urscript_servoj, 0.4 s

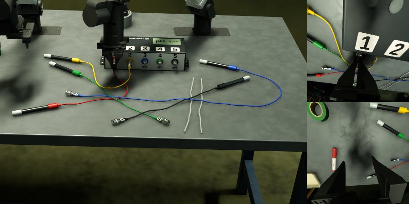R joints 1 27 73 82 91 0, 399 -297 965, -3 -2 -100, -2 100 -1, 75. L joints 43 42 65 64 97 39, 384 -13 890, 19 -1 -98, 6 100 0, 7. Camera 1724 -7 1629, -84 7 -54, 6 100 4
servoj([0.0171, 0.4702, 1.2713, 1.4337, 1.5856, 0.0018]) # right
rq_move(0) # right
servoj([0.7533, 0.7260, 1.1401, 1.1256, 1.6937, 0.6863]) # left
rq_move(230) # left

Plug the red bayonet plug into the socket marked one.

servoj([0.7546, 0.7250, 1.1417, 1.1261, 1.6837, 0.6869]) # left
rq_move(246) # left
